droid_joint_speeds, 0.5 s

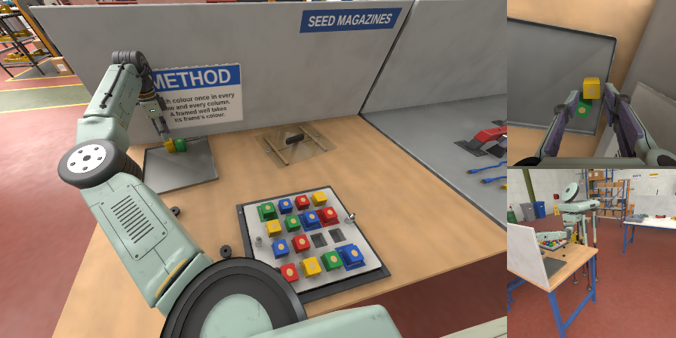R joints -43 100 81 48 -91 -103 68, 859 216 93, 0 0 -100, 96 28 0, 41. Torso joints 619. Base. Camera 233 -16 497, 66 -14 -74, -21 -98 0

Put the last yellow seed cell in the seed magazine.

[-0.02, -0.03, 0.00, 0.04, 0.01, 0.02, -0.02, 0.65, 0.000, 0.000, 0.000, 0.000]
